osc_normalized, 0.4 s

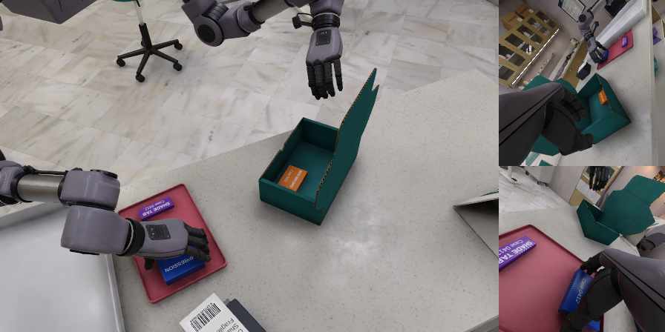R 426 -339 787, 0 1 -100, 59 81 1, 96, tips 15 -10 124, 26 103 125, 5 104 126, -16 104 122, -39 101 104. L 567 137 904, 32 -19 -93, -8 97 -23, 31, tips 15 -24 124, 22 -70 126, 5 -69 126, -13 -70 122, -33 -70 110. Base. Camera 775 -590 1487, -34 56 -75, 89 45 -6

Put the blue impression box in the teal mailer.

[0.001, -0.001, -0.019, 0.000, 0.000, 0.000, -0.99, 0.001, 0.019, 0.004, -0.001, -0.012, 0.004, 0.000, 0.000, 0.000, 0.000, 0.000, 0.000, 0.000, 0.000, 0.000, 0.000, 0.000, 0.000, 0.000, 0.000, 0.000, 0.36, 0.000, 0.000, 0.000, 0.000, 0.000, 0.000, 0.000, 0.000, 0.000, 0.000, 0.000, 0.000, 0.000, 0.000, 0.000, 0.000, 0.000, 0.000]
